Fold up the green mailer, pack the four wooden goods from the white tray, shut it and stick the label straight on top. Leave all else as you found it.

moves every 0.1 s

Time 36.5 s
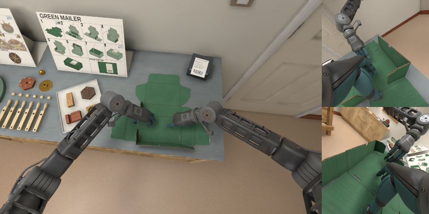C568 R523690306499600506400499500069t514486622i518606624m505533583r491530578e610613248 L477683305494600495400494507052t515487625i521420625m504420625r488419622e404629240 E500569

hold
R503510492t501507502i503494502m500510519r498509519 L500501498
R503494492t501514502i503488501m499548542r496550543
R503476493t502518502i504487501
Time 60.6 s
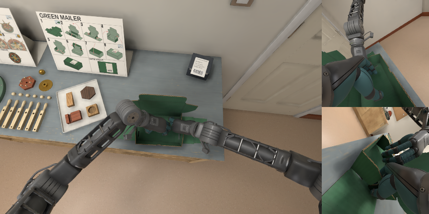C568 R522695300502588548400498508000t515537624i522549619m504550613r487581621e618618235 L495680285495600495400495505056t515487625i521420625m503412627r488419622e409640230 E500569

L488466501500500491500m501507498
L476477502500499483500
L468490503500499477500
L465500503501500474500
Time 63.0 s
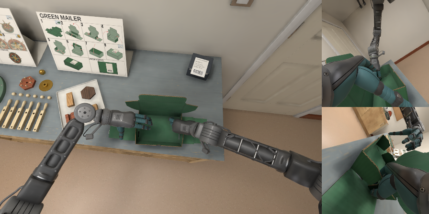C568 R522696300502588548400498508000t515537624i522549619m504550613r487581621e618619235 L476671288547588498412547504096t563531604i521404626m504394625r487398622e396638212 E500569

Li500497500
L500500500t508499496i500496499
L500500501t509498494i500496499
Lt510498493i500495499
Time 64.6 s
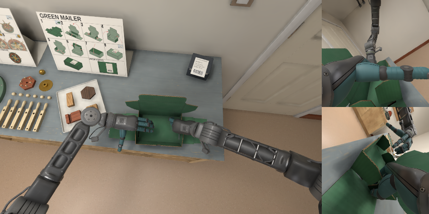C568 R522696300502588548400498508000t515537624i522549619m504550613r487581621e618619235 L477682287547588498412547504096t610514563i521398626m504394625r487398622e399640211 E500569

L502515498t505496490
L502515498t505495489
L501515498499500501500t505495486
L502515498t504494487
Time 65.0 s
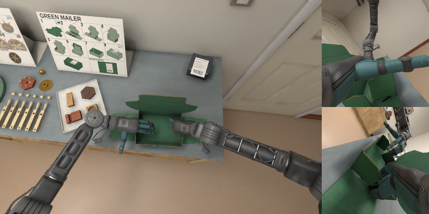C568 R522696300502588548400498508000t515537624i522549619m504550613r487581621e618619235 L478688286547588497412547504095t618507549i521398626m504394625r487398622e401641211 E500569

L502515499t504494485
L502515498t502495487
L501515498t502496491
L501515498
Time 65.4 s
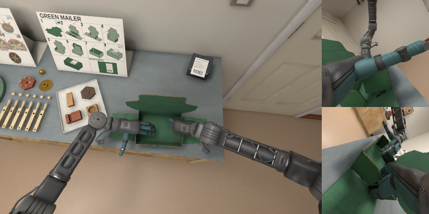C568 R522696300502588548400498508000t515537624i522549619m504550613r487581621e618619235 L479694286547588497412547504088t622499533i521398626m504394625r487398622e403642212 E500569

L502515498
L502513500
L501510504
L500507508
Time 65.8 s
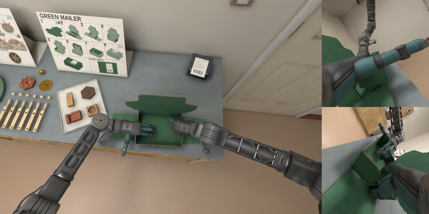C568 R522696300502588548400498508000t515537624i522549619m504550613r487581621e618619235 L479699286547588497412547504086t623497533i521398626m504394625r487398622e406643213 E500569

L500506509
L501504506
L500503502
L500501500
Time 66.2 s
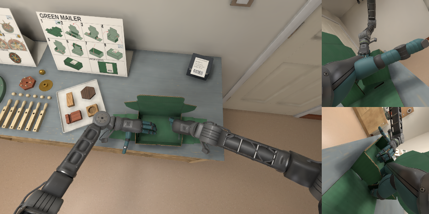C568 R522696300502588548400498507000t515537624i522549619m504550613r487581621e618619235 L480701289547588497412547504086t623497533i521398626m504394625r487398622e408643215 E500569

hold
L500500500
L500502500
L500506500501501500500
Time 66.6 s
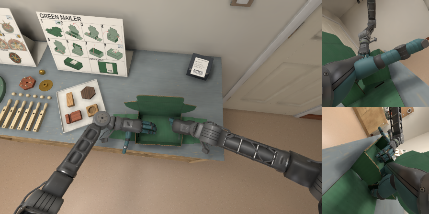C568 R522696300502588548400498507000t515537624i522549619m504550613r487581621e618619235 L480702289546589497412547504086t623497533i521398626m504394625r487398622e408643215 E500569

L501509500
L501510500
L500512500
L500514500
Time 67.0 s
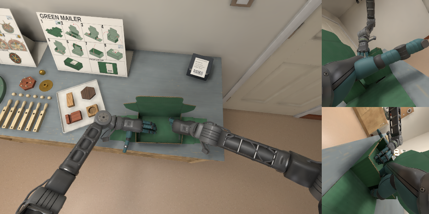C568 R522696299502588548400498507000t515537624i522549619m504550613r487581621e618619235 L480705290546589497412546505086t623497533i521397625m504394625r487398622e409643217 E500569

L501514501500500499500
L501513503i499499500
L501516503i498499500m499500501
L500517504i497499499
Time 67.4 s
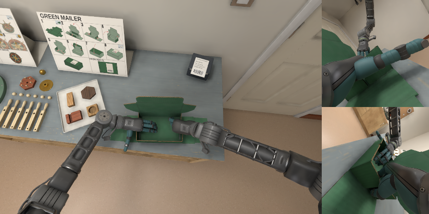C568 R522696300502588548400498507000t515537624i522549619m504550613r487581621e618619235 L480706292547588500412547507089t623497533i521394624m504392625r487398622e411644219 E500569

L500518503i497502501m499502502
Lm499504502
Lm499506502
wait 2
R502502498t504513495i499495497m501495497 L499518497
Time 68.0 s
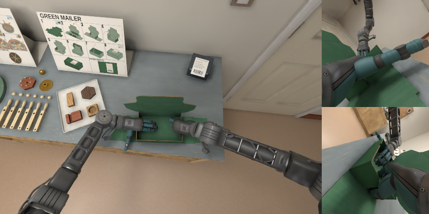C568 R522696300502588548400498508000t515537624i522549619m504550613r487581621e618619235 L480706293547588503412547508090t623497533i519393623m504391626r487398622e411644219 E500569

R502499498t501500500i500499500m500499500 L499518495
R502499498t500498500i500502500m500502500r500502500 L499518493
Rt500496500i501504501m499504501r500505500 L499518491i503507503m500504499
Rt500486500i502514503m499514505r500511500 Li505507503m500504499
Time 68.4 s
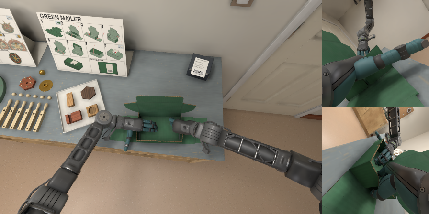C568 R523695299502588548400498508003t514534625i523551619m504552613r487583621e618618235 L480706293547588502412547507090t623497533i519393624m504391625r487398622e411644218 E500569

R501498498t501477500i501526506m499522509r500516500 L499518492i507507503
R501492498t501482500i499522505m499521509r500510500 Li506508503m500506500
R501483499i498515503m500515506r500501500 Li505511503m501507501
R500472499i498506501m501508503r500494500 Li502512504m501508502r501501500
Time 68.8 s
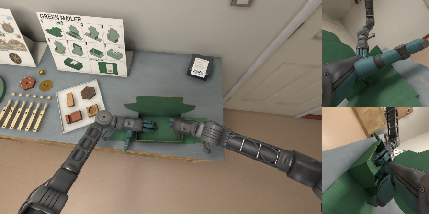C568 R523684306503588547400498509047t515514625i523576625m503575624r487596622e619609241 L480698299547588501412547507088t623497533i524394624m504393624r487398622e410636225 E500569

R502466499499500501500i498504500r500491500
R512468496494498505500m500503501r500491500 Li496502500m500499501
R523473493489497510500r500491500 Li494503501r499500500
R527482492488497511500e524455503 Li492505501m500499502
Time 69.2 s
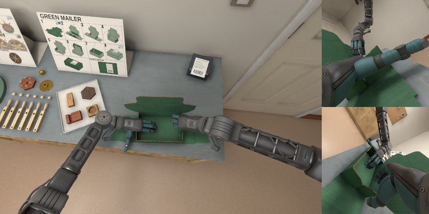C568 R527679298495591541400492505052t515513624i521580625m504580625r487585622e627606236 L480706292548588501412547506089t623497533i521394624m504392625r488399622e411644218 E500569

R524491493490498510500r500496500e516467500 L499518493i493509502m500501502
R521497494491498508500e511481495 Li496510503m501503502
R520499494491498508500e509492489 Li501509503m501506501
R519498493491498508500e507500485
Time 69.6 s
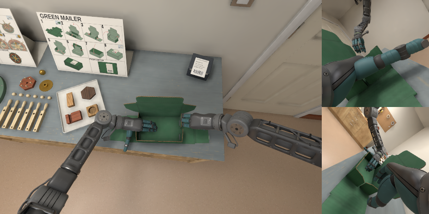C568 R535676295482594528402480504052t515513624i521580625m504580625r487581622e632596234 L480706292547588500412547507089t623497533i516395624m503391626r487398621e411644218 E500569

R524499492489498510500e506506478
R531499490486496513500e505508477
R535503491486496516500
R536513497488497516500
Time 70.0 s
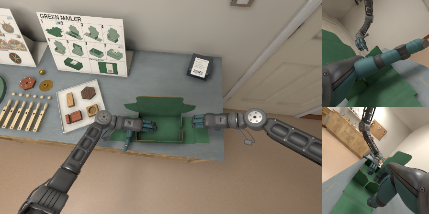C568 R546676292465593510407464504052t515513624i521580625m504580625r487581622e634599226 L480706292548588501412548507088t623497533i517396624m504392626r487398622e411644218 E500569

R534525502491498514500
R525531504495498510500
R514531503498499505500
R505526502500500502500
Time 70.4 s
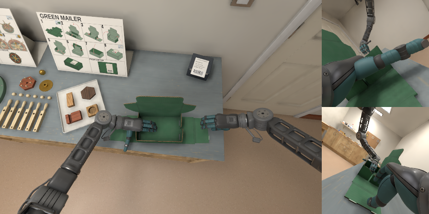C568 R556687293451587501413451506052t515513624i521580625m504580625r487581622e630608226 L480706292548588501412548506088t623497532i517395624m504392626r487398622e411644218 E500569

R502519500
R501510499
R501504498
hold
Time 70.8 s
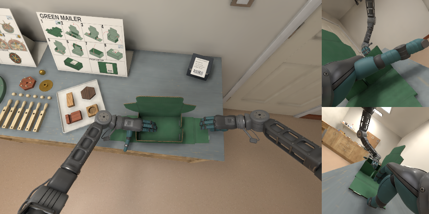C568 R557692294450587502413450506052t515513624i521580625m504580625r487581622e627611227 L480706292548588501412548506088t623497532i517395624m504392626r487398622e411644218 E500569

hold
hold
hold
R501501497
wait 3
R500501499
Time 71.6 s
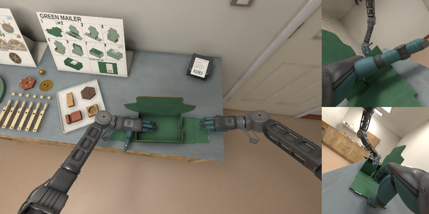C568 R557692293450587502413450506052t515513624i521580625m504580625r487581622e628611227 L480706292548588501412548506088t623497532i517395624m504392626r487398622e411644218 E500569

R498502501
R497503503
R498503502
hold
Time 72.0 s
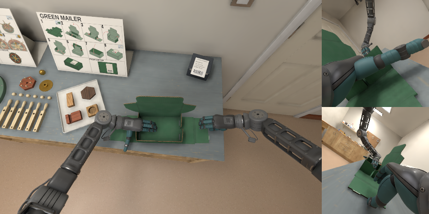C568 R556693294450587502413450506052t515513624i521580625m504580625r487581622e627612228 L480706292548588501412548506088t623497532i517395624m504392626r487398622e411644218 E500569

R500503498
R499503498
R495504498t499500500
R491503498
R489503498
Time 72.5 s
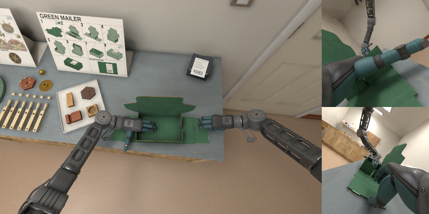C568 R554685301451587503413451506051t515514624i521580625m504580625r487581622e625605234 L480698299548588500412548507088t623497532i517396624m504392626r487398622e410636225 E500569

R489502498
R488503497t499499500
R487503497 Li505501501m500501499
R490504497 Li508502501m500502499
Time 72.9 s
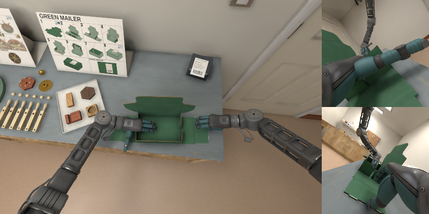C568 R551685301452588503413452507057t515508624i521580625m504580625r487581622e625605234 L480698299548588500413548507088t622497532i518396625m504393626r487398622e410636225 E500569

R492504497t499506500 Li508501500m500502498
Rt499509501 Li508501500m500503499
Rt499510501 Li507500500m500504500
Rt499512500 Li505498499m500503502
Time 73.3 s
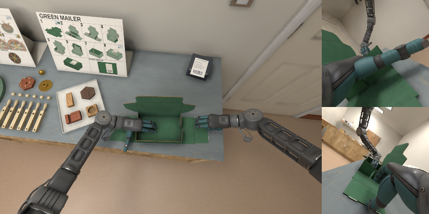C568 R551684301452588503412452507059t515507624i521580625m504580625r487581622e625605234 L480698299548588501412547507088t622497532i524394624m504394624r487398622e409636225 E500569

Rt499513500
R494502497500499503500t499514500 Li494504501m500500502
R495494496500497505500t499515500 Li491504501m500500502
R495485497501496507500t500516499 Lm501501503
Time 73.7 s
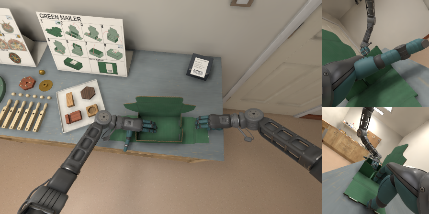C568 R551691294451587501413451504059t513506625i521580625m504580625r487581622e626612228 L480706292547588501412547506089t622497532i520394624m503392625r487398621e410644218 E500569

R492476498501497509500t501518499 Li492503500m501503502r501500500
R485473499501498510500t501519498 Li495503501m502505502
R472473499500499508500t501520498 Li499503501m502507500
R471476499t501522498
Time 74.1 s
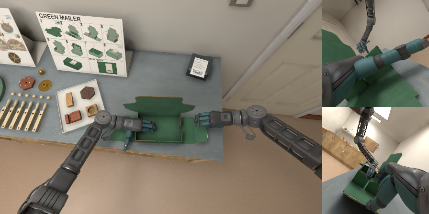C568 R546679295444583501417444502058t515507624i521580625m504580625r487581622e628610227 L480706292548588501412548507088t622497532i516395624m504393626r488398621e410644218 E500569

R493482498500499504500t501524498e505493500
R521496496t500514498e506492496
R539513498t500493501e501502492
R531530497t499487502e492516494
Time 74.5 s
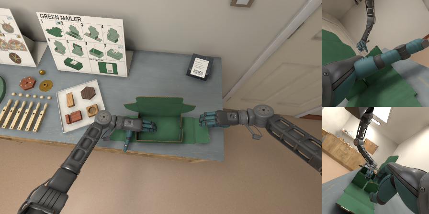C568 R554672300442581502419442503042t515524623i521580625m504580625r487581622e628601231 L479698299548588500412548507089t622497532i517394624m505393625r488398621e410636226 E500569

R514539497t500487502
R505535498
R500521498
hold
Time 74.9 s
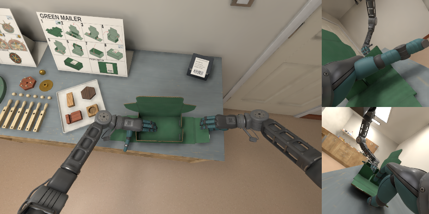C568 R556691294441581501419441502051t515514625i521580625m504580625r487581622e624616227 L480706292547588501412547506089t622497532i517394624m505392625r488398621e411644218 E500569

hold
hold
R489502499
R478502499
